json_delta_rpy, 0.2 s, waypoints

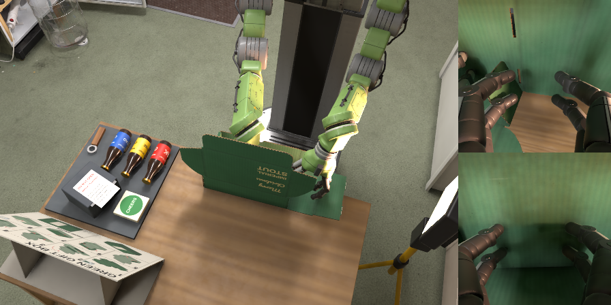R 542 -65 777, 1 0 -100, -7 100 0, 80, tips 18 -48 146, 18 48 146, -18 47 146, -18 -49 146. L 530 119 811, 26 -17 -95, -5 98 -19, 50, tips 18 33 147, 18 -33 146, -18 -32 146, -18 33 147. Base. Camera 1184 131 1910, -52 -20 -83, -35 94 -1

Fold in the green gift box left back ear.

{"right": {"position": {"x": -2.5, "y": -1.0, "z": -13.2}, "rotation": {"roll": -0.3, "pitch": 0.9, "yaw": 0.0}, "grip": 0.64, "thumb": {"thumb_x": 0.0, "thumb_y": 0.0, "thumb_z": 0.1}, "index": {"index_x": 0.0, "index_y": 1.0, "index_z": 1.9}, "middle": {"middle_x": 0.0, "middle_y": 2.0, "middle_z": 0.9}, "ring": {"ring_x": 0.0, "ring_y": 0.8, "ring_z": 1.5}}, "left": {"position": {"x": 11.5, "y": -35.5, "z": -1.0}, "rotation": {"roll": -0.3, "pitch": 0.4, "yaw": -0.3}, "grip": 0.41, "index": {"index_x": 0.0, "index_y": -1.2, "index_z": 0.0}, "middle": {"middle_x": 0.0, "middle_y": -1.4, "middle_z": 0.0}, "ring": {"ring_x": 0.0, "ring_y": -0.2, "ring_z": -0.7}}}
